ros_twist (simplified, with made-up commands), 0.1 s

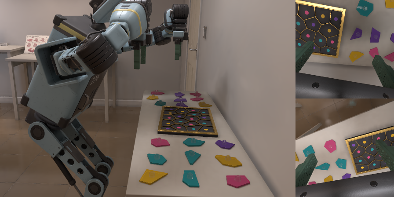R 367 -228 287, 0 0 -100, 0 100 0, 110. L 493 92 279, 0 0 -100, 0 100 0, 110. Base. Camera 579 -1293 472, -16 94 -29, 99 17 2

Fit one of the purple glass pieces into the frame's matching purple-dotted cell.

right_twist: {linear: {x: 0.000, y: 0.000, z: 0.000}, angular: {x: 0.00, y: 0.00, z: 0.00}}
right_gripper: {position: 0.110}
left_twist: {linear: {x: 0.000, y: 0.000, z: 0.000}, angular: {x: 0.00, y: 0.00, z: 0.00}}
left_gripper: {position: 0.110}
cmd_vel: {linear: {x: 0.155, y: -0.158}, angular: {z: 0.17}}
